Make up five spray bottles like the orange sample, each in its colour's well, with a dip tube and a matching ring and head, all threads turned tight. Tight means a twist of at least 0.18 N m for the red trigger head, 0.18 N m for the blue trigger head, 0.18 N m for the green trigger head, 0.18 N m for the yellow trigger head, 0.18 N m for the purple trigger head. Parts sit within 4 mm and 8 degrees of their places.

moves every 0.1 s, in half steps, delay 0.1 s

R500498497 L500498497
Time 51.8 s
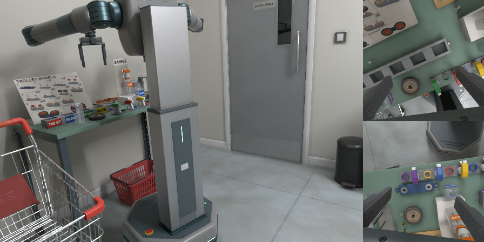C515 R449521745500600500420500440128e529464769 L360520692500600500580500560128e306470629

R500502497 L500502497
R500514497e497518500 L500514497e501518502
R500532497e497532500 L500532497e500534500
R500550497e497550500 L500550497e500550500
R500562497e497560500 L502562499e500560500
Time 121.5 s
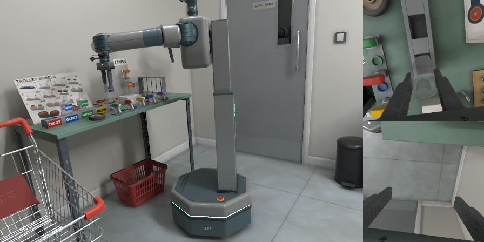C515 R491533853513598514426500567127e565479855 L372560707500600500420500560042e398489625

L502530499
L502534499
L503542497
L503544497
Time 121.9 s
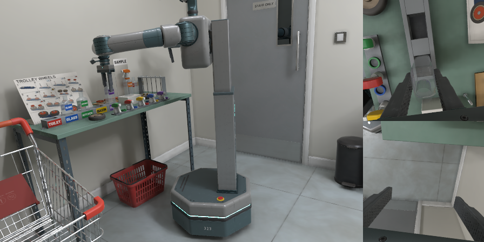C515 R491533853513598514425500567127e565479855 L372565707500600500420500560042e398491625

L503540497
L502530499
hold
hold
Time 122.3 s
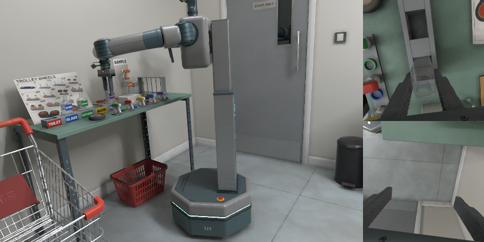C515 R491533853513598514425500567127e565479855 L372572707500600500420500560042e399496626

hold
hold
R493502488498500501495 L503498497500500500516
R478508477497500503476 L503496497
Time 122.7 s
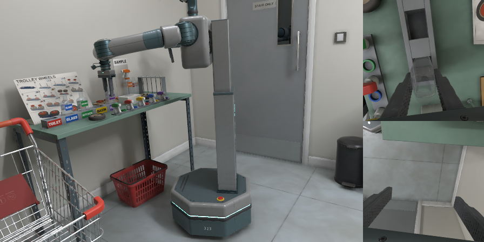C515 R491533853513598514426500567127e565479855 L372572707500600500420500560050e399496626

R452518454495500504500 L503484497
R428526432494500508477 L500466497
R406536412491500510500 L500432497
R393540399489500512476 L501398494500500500503
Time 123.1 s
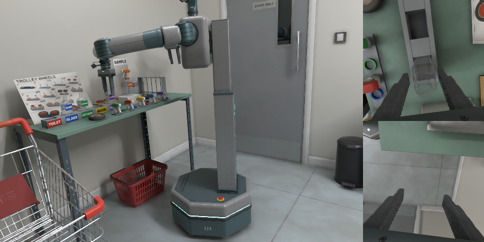C515 R481537844510599511426500567079e556480858 L372568707500600500420500560058e398493626

R385544393486500511500 L504366486e497418490
R384544391486500511482 L510350474500500500508e501412479
R389542394487500513500 L518350449
R400538404489500512493 L524358423500500500510
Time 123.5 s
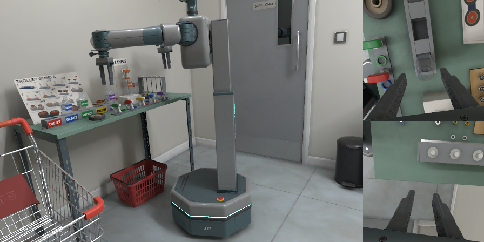C515 R462544828504600504426500567037e535483862 L373546703500600500420500560069e398480622

R422528422491500510500 L531370399
R446520444 L535384383500500500512
R470510467 L541398370
L544410362499500498512
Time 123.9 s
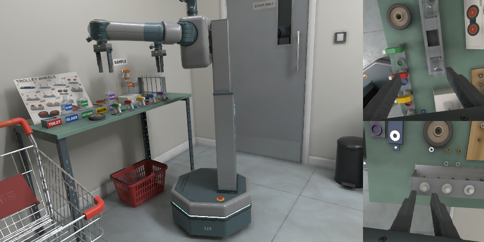C515 R451548818500600500426500567030e523486862 L378527687499600500420499560091e403471605

L545418356
R500498497 L546426352499500498512e563470375
L547432350
L545438348499500498510e578476378
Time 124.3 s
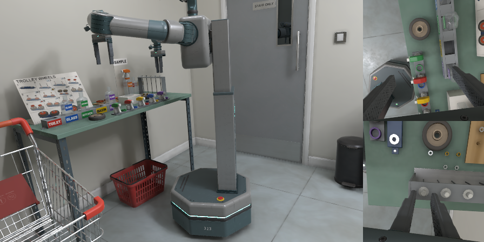C515 R451549817500600500426500567030e523486862 L385514664499600500420499560115e412465585

L543442355e580478390
L541446367499500498503e577482402
L534458397e564484426
L524470426e549482449
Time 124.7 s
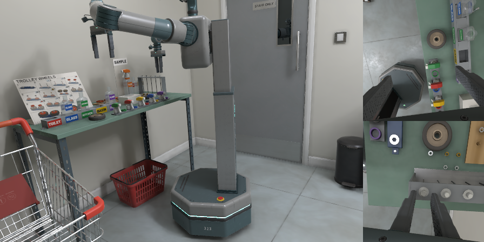C515 R451548817500600500426500567030e523486862 L391506643499600500420499560128e425462568

L514484457e530482473
hold
hold
hold
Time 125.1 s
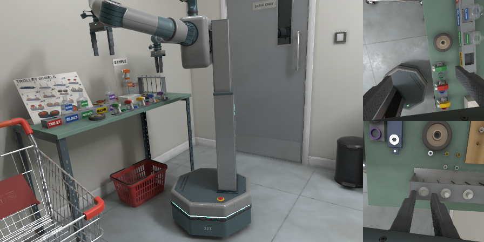C515 R450549817500600500426500567030e523486862 L392504637500600500420500560128e429460564

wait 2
R502508499
R502518499500500500495
R502530499
R502534499
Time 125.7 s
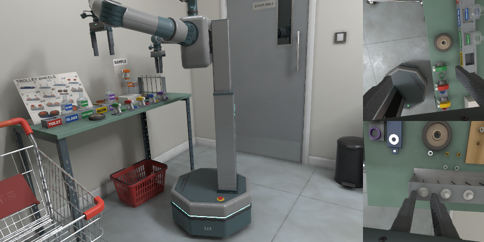C515 R450550817500600500426500567025e523487862 L393504637500600500420500560128e429460564

R500532497
R503524497
R503514497
R502506499498500501483
